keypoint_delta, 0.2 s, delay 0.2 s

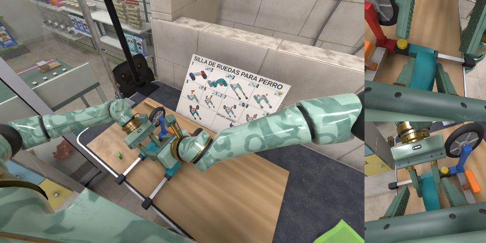R -81 443 260, -61 66 44, 59 1 80, 66. L -95 510 271, 63 64 -45, -58 0 -81, 39. Base. Head 22 50. Camera 599, 0 77 64, 100 0 0

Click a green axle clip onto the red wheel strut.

R498515500499499500499499500 L500500500506500508494500492 B500500500 E499500
